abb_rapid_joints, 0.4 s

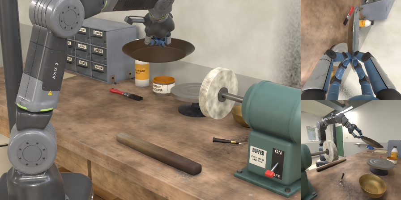R joints -11 8 38 88 -148 -52 173, 335 500 293, 1 74 -67, 73 45 51, 3, tips 0 -11 142, 7 0 145, 0 8 145, -9 -4 143. Camera 322 -1141 632, -1 95 -32, 100 1 0
MoveAbsJ [-11.2,8.5,38.2,87.6,-148.1,-51.5,172.5], vmax, fine, tool0;
g_MoveTo 2.7;
Set_thumb [0.0,-10.9,141.8];
Set_index [6.9,-0.2,144.6];
Set_middle [0.5,7.8,145.2];
Set_ring [-8.6,-3.7,143.1];

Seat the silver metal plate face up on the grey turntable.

MoveAbsJ [-35.6,15.4,9.3,79.2,-145.6,-50.6,172.8], vmax, fine, tool0;
g_MoveTo 0.0;
Set_thumb [0.0,2.9,132.9];
Set_index [-25.0,-2.2,116.6];
Set_middle [0.0,-22.6,120.8];
Set_ring [12.4,7.3,129.1];
